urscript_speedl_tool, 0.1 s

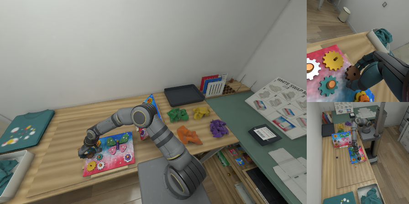R -393 682 204, 0 100 0, -91 0 -41, 40, tips 13 12 104, 18 64 105, 3 64 105. Base. Camera 748, 0 72 69, 100 0 0

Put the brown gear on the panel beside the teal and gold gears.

speedl(in_tool([0.006, 0.001, 0.000, 0.00, 0.00, 0.00]), a=5)
rq_move(177)
set_thumb([0.000, 0.000, 0.000])
set_index([0.000, 0.000, 0.000])
set_middle([0.000, 0.000, 0.000])
set_base([0.000, 0.000, 0.00])
